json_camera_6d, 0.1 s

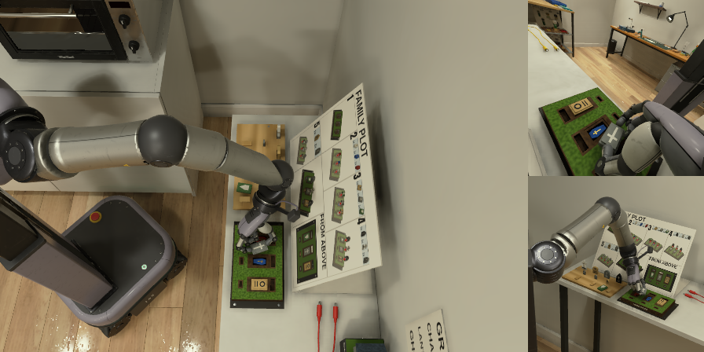R -11 174 1052, 26 76 59, -93 36 -6, 21, tips 14 16 91, 14 62 92, 6 37 56, -8 35 49. Base. Camera 1065, 0 -44 -90
{"arm": {"position": [-0.011, 0.174, 1.052], "rotation": [0.255, 0.538, -0.803, -0.932, 0.358, -0.056], "gripper": 0.021, "thumb": [0.014, 0.016, 0.091], "index": [0.014, 0.062, 0.092], "middle": [0.006, 0.037, 0.056], "ring": [-0.008, 0.035, 0.049]}, "base": [0.000, 0.000, 0.000]}

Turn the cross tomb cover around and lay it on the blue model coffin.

{"arm": {"position": [-0.009, 0.193, 1.047], "rotation": [0.076, 0.595, -0.800, -0.984, 0.175, 0.037], "gripper": 0.017, "thumb": [0.014, 0.018, 0.089], "index": [0.014, 0.058, 0.090], "middle": [0.006, 0.037, 0.056], "ring": [-0.008, 0.035, 0.049]}, "base": [0.000, 0.000, 0.000]}
